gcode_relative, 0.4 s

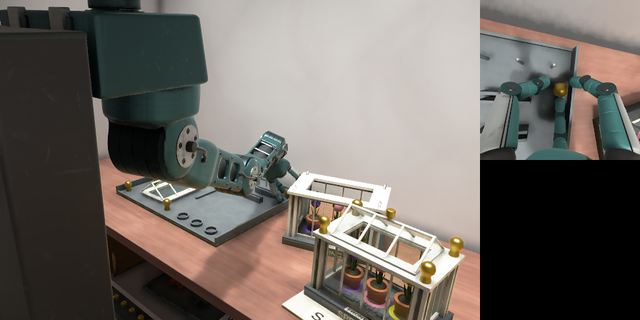R 759 175 35, 46 -20 -87, -41 -91 -1, 39, tips 0 -28 153, 24 14 153, -24 14 152. Base. Camera -274 -434 573, 74 58 -34, 62 -78 2

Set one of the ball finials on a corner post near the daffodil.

G91 G1 X0.0 Y0.0 Z0.0 A0.0 B0.0 C0.0 S23.6
M100 (thumb) 0.0 8.7 0.0
M100 (index) -8.5 -4.6 0.0
M100 (middle) 6.4 -4.5 -0.5
